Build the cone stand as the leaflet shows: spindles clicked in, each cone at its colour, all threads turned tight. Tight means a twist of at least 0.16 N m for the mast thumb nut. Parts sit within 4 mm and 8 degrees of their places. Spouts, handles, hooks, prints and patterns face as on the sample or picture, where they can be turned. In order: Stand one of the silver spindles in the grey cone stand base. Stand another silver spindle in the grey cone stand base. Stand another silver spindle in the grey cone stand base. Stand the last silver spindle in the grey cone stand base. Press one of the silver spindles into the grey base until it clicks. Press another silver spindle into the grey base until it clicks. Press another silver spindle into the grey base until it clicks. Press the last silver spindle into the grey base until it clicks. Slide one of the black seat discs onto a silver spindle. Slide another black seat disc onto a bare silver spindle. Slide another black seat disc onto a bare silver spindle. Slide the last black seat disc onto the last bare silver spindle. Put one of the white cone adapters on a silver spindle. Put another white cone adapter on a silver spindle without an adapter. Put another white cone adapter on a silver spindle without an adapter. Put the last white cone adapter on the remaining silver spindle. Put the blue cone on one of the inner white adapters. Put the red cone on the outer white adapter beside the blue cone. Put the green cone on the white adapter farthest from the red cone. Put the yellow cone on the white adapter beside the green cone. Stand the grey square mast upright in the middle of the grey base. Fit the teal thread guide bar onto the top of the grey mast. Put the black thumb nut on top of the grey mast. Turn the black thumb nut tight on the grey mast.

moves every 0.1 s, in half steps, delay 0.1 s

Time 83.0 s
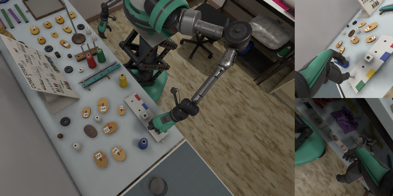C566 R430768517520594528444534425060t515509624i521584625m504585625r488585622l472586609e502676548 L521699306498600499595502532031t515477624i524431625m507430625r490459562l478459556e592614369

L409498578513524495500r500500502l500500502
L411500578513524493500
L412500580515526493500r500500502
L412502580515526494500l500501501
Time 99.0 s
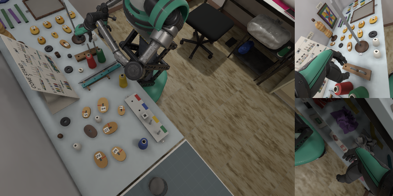C566 R430768517520594528444534425060t515509624i521584625m504585625r488585622l472586609e502676548 L417699433500600500598500478030t515476625i524431626m507431625r490460566l479461559e494676366

hold
L500500500
hold
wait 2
L498524502t500499500i500501500m500501500
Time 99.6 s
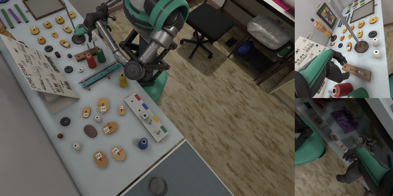C566 R430768517520594528444534425060t515509624i521584625m504585625r488585622l472586609e502676548 L417700433500600500598500478030t515476625i524431626m507431625r490460566l479461559e494676366

L495548505t501494499i500503499m500502499r500499499l500500499
L497556505t500497500i500503500m500502500r500499500l500500501
L498544502i500501500m500501500l500500501
L500534500t500495499i500503500m500502500r500500499l500500499
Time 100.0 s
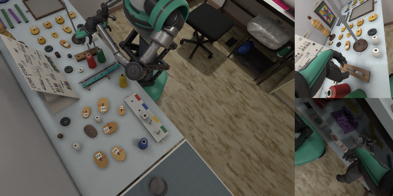C566 R430768517520594528444534425060t515509624i521584625m504585625r488585622l472586609e502676548 L416708434500600500598500478024t515472624i524434625m507432625r490460565l479461559e496680368

L500526500t500499500i500501500m499500500r500500501l500501500
L500516500t500496499i500503500m500502500r500500499l500500499
Lt500502500i500499500r500500501l500500501
hold
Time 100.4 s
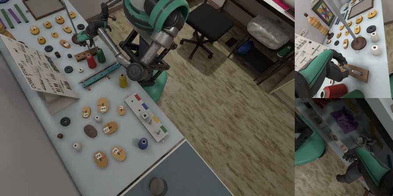C566 R430768517520594528444534425060t515509624i521584625m504585625r488585622l472586609e502676548 L416713434500600500598500478020t515470624i524436625m506434625r490460565l479461559e497681368

Lt500502501i500499500
hold
Lt500496500i500505500m500504500
Lt500495500
Lt500495500i500505500m500504500
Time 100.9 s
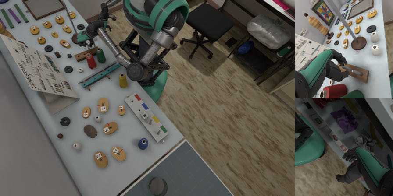C566 R430768517520594528444534425060t515509624i521584625m504585625r488585622l472586609e502676548 L416713434500600500598500478016t515469624i524438625m507437625r490460566l479461560e497681368

Lt500496500i500505500m500504500
Lt500496500i500505500m500504500
Lt500495500i500505500m500504500
Li500505500m500505500
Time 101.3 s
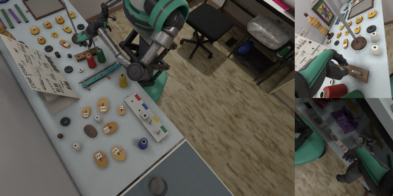C566 R430768517520594528444534425060t515509624i521584625m504585625r488585622l472586609e502676548 L416713434500600500598500478006t515464624i524444626m507442625r490460566l479461560e497681368

Lt500495500i500505500m500505500
Lt499500500i500505500m500505500
Lt500495498i499502499m500501499l500500499
Lt501491497i499502498m499501498r500500497l500500497
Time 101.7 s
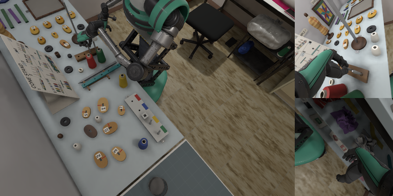C566 R430768517520594528444534425060t515509624i521584625m504585625r488585622l472586609e502676548 L416713434500600500598500478002t515463625i524448626m507445626r490460566l479461560e497681368

Ll501500497
L500494500i499503499m500504499
L500482500t500495499m500504499r500500497l501499498
L500472500t500496499l500500498
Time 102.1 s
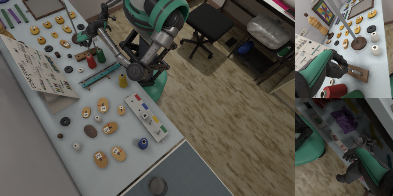C566 R430768517520594528444534425060t515509624i521584625m504585625r488585622l472586609e502676548 L416712434500600500598500478000t516460624i524447625m506444626r491460563l479461557e497681368

L500470500r499500497l500500498
L503464497500502500500i500502499r499499498l500499498e491482490
L508452490
L519440475500504502500
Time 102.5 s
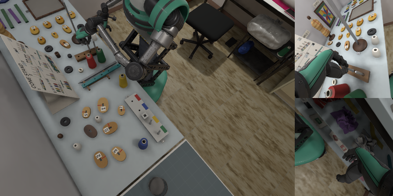C566 R430768517520594528444534425060t515509624i521584625m504585625r488585622l472586609e502676548 L416704433500600500597500477000t515461624i524448625m506444625r490459560l479460554e495677366

L532430460498504502500
L543426445497506505500
L550428433497508507500t500494498m500504498
L556438423497510507500t500493498m500505498r500499499
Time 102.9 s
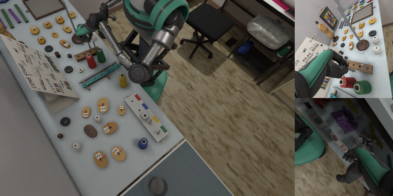C566 R430768517520594528444534425060t515509624i521584625m504585625r488585622l472586609e502676548 L424690423496600499596504473000t515461624i524448625m506444625r490459560l479459554e502673357

L561446416495510507500r500499498l500500499
L564464411495510507500
L563482408496510509500t499493498
L562504404497508507500l500500499
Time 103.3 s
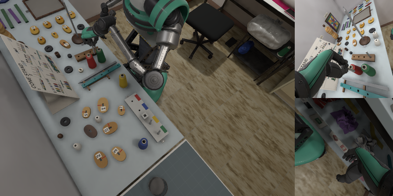C566 R430768517520594528444534425060t515509624i521584625m504585625r488585622l472586609e502676548 L436682406489599497594509467000t516460624i524448625m506444626r490458558l478459553e522668347

L562520404497508505500e648460472
L561532406497506503500
L559540410498506500500
L558546413
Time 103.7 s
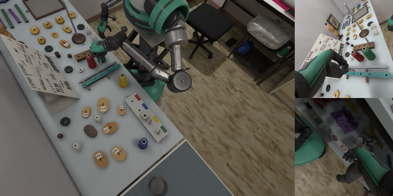C566 R430768516520594528444534425060t515509624i521584625m504585625r488585622l472586609e502676548 L449687387486599495592511462000t515460625i524448625m506444626r490458558l478459552e552659343

L560546412501500496500
L564542413502498491500
L569538414504498489500
L571530418504498489500
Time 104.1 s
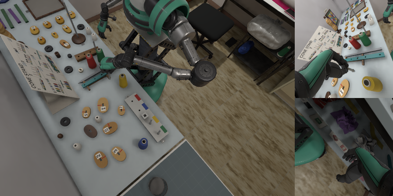C566 R430768517520594528444534425060t515509624i521584625m504585625r488585622l472586609e502676548 L462696370491600497592507462000t515460625i524448625m506444626r490458558l478459552e571643347

L576524419504498489500
L579518422504498489500
L582514426504498489500
L577514433e530450532
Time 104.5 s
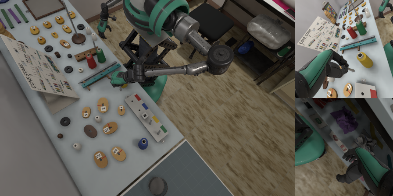C566 R430768517520594528444534425060t515509624i521584625m504585625r488585622l472586609e502676548 L479700354498600499593502464000t515460625i524448625m506444626r490458558l478459552e580626354

L567514444503500495500
L550514460502502498500m500506497
L533516474
L517514486500502498500
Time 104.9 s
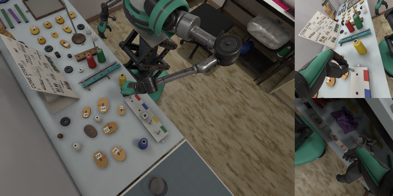C566 R430768516520594528444534425060t515509624i521584625m504585625r488585622l472586609e502676548 L490703345499600500593500464000t515460625i524448625m507444625r490458558l478459552e584621358

L507510494
hold
hold
hold
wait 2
